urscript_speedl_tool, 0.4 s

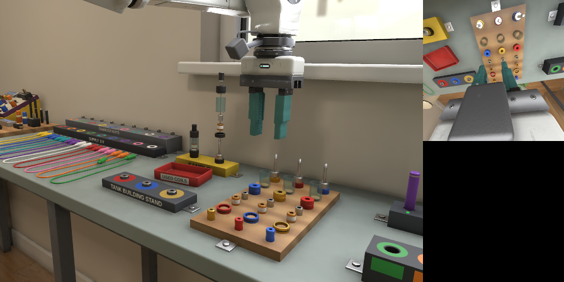R 100 109 564, -1 100 -1, 80 0 -60, 36. Base. Camera 246, 0 23 97, 100 -2 0

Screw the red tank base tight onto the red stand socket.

speedl(in_tool([0.164, 0.057, 0.080, 0.00, 0.00, 0.00]), a=5)
rq_move(158)
set_base([0.000, 0.000, 0.000])
